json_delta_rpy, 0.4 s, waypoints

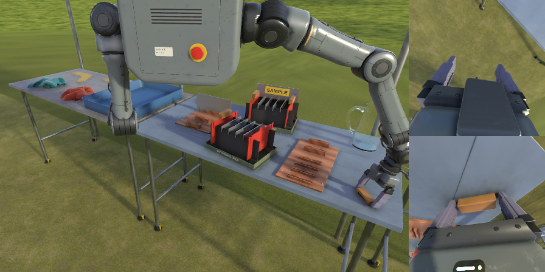R 89 -698 910, -7 28 -96, -97 -23 0, 94. L 321 418 1027, 0 0 -100, 0 -100 0, 94. Base. Camera -778 -194 1592, 87 15 -48, 17 -98 0

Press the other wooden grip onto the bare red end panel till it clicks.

{"right": {"position": {"x": 0.3, "y": -0.2, "z": 0.0}, "grip": 0.76}, "left": {"position": {"x": 0.3, "y": 0.0, "z": -0.3}}, "base": {"forward": 0.1, "left": 0.1, "turn_left": 0.0}}
